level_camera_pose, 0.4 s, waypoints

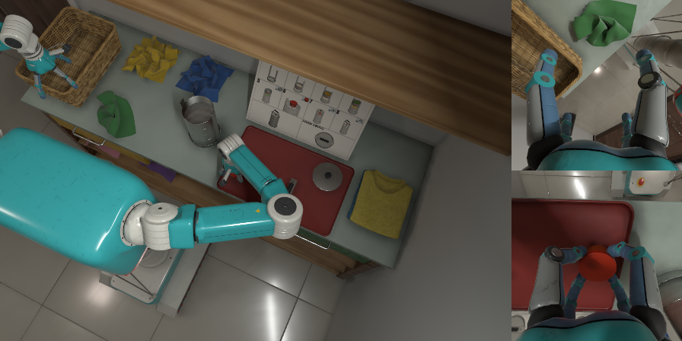R -76 1286 469, 1 100 1, -36 0 93, 43, tips 0 -27 122, 29 0 122, 0 29 122, -27 0 122. L -652 1055 705, 0 100 -1, 92 0 -40, 126, tips 0 73 123, 73 0 123, 0 -73 123, -73 0 123. Base. Camera 1330, 0 94 34, 100 0 0
R481821367501600501464500593043t500500500i500500500m500500500r500500500 L337764426500600499592500460126t500500500i500500500m500500500r500500500 B500500500

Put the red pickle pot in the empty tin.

R475786376501600500464500593028t500507498i489500497m500489497r510500497
